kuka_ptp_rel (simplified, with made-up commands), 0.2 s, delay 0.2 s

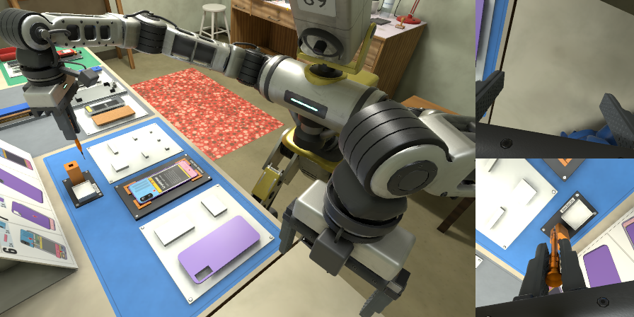R joints 115 38 -100 59 -76 105 -119, 539 -313 152, -1 0 -100, 65 76 0, 13. L joints 133 44 -114 88 -60 99 -141, 450 250 177, 0 0 -100, 0 100 0, 110. Torso joints 233. Base. Camera 661 275 523, -56 -49 -66, -68 73 4

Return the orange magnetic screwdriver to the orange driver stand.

R: PTP_REL {A1 -1.10, A2 -1.51, A3 1.48, A4 -4.24, A5 -1.84, A6 0.21, A7 -11.78}
R: GRIP(0.0)
